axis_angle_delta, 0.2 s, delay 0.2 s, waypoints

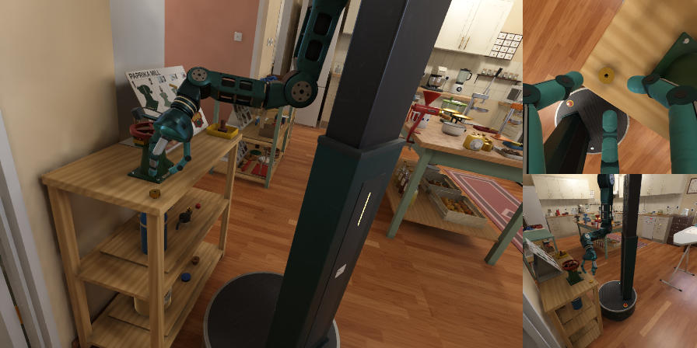R 244 338 94, 13 26 -96, 64 -76 -12, 53, tips 0 -42 153, 27 16 153, -27 16 153. Base. Camera -400 632 438, 62 -66 -43, -67 -73 15

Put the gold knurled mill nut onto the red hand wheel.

position: -0.3 0.7 -3.1; rotation: 0.31 -0.05 0.95 1.6; gripper: 3.2; thumb: 0.0 1.4 -0.2; index: -1.1 -0.6 -0.3; middle: 1.1 -0.6 -0.3
base: 0.0 0.0 0.0
